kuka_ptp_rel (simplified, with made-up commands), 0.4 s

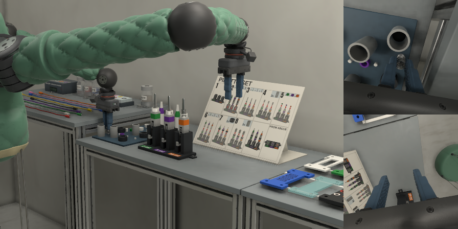R joints 123 66 -122 106 -78 85 -59, 726 -465 274, 0 0 -100, -100 -7 0, 46. L joints 96 51 -114 110 86 -70 59, 719 262 41, 0 0 -100, 0 100 0, 17. Torso joints 706. Camera -619 -1731 591, 64 74 -20, 76 -65 0

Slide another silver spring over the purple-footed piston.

L: PTP_REL {A1 1.02, A2 0.49, A3 0.80, A4 0.64, A5 0.95, A6 -1.34, A7 -0.14}
L: GRIP(0.0)
